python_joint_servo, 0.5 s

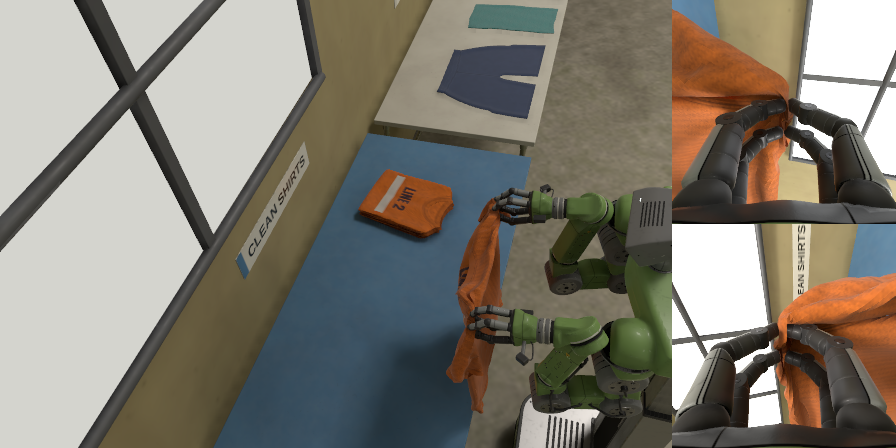R joints -17 -13 91 115 104 146 -60, 432 -168 1457, 98 0 -18, -18 4 -98, 0, tips 18 -10 144, 18 6 142, -18 7 143, -18 -9 144. L joints 13 -12 90 115 134 148 -55, 432 222 1458, 98 0 -18, 18 3 98, 0, tips 19 9 144, 18 -5 142, -18 -8 143, -18 8 144. Torso joints 776. Base. Camera 373 949 2710, 30 -58 -76, -94 -31 -13
right.servo_j([-0.292, -0.230, 1.583, 2.003, 1.808, 2.548, -1.052])
right.gripper.move(0.000)
right.move_thumb(0.018, -0.010, 0.144)
right.move_index(0.018, 0.006, 0.142)
right.move_middle(-0.018, 0.007, 0.143)
right.move_ring(-0.018, -0.009, 0.144)
left.servo_j([0.233, -0.211, 1.571, 2.012, 2.334, 2.589, -0.964])
left.gripper.move(0.000)
left.move_thumb(0.019, 0.009, 0.144)
left.move_index(0.018, -0.005, 0.142)
left.move_middle(-0.018, -0.008, 0.143)
left.move_ring(-0.018, 0.008, 0.144)
torso.move(0.776)
base.move(0.000, 0.000, 0.000)

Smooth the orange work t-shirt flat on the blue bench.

right.servo_j([-0.290, -0.228, 1.581, 2.004, 1.810, 2.547, -1.052])
right.move_thumb(0.018, 0.017, 0.127)
right.move_index(0.018, -0.030, 0.116)
right.move_middle(-0.018, -0.029, 0.117)
right.move_ring(-0.018, 0.030, 0.115)
left.servo_j([0.235, -0.210, 1.570, 2.012, 2.336, 2.588, -0.964])
left.move_thumb(0.019, -0.018, 0.127)
left.move_index(0.018, 0.030, 0.116)
left.move_middle(-0.018, 0.030, 0.115)
left.move_ring(-0.018, -0.031, 0.115)
base.move(-0.001, 0.000, 0.000)
